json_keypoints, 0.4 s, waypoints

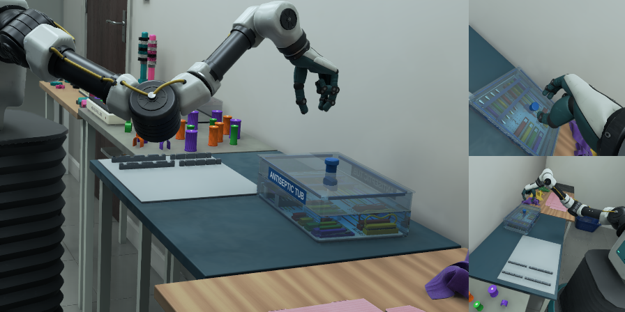R 519 -563 243, 8 -7 -99, 99 -15 9, 37, tips 15 21 124, 24 73 125, 7 73 125, -10 41 66, -21 39 59. Base. Camera -740 -1698 542, 65 72 -24, 75 -66 6
{"arm": {"points": [510.2, -554.7, 361.9, 491.0, -558.4, 240.1, 547.6, -566.9, 245.0], "thumb": [15.4, 20.5, 124.1], "index": [23.5, 73.3, 125.5], "middle": [6.6, 72.7, 124.8], "ring": [-10.0, 40.6, 65.7], "little": [-21.1, 39.1, 59.3]}, "base": [0.0, 0.0, 0.000]}

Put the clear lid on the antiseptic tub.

{"done": true}
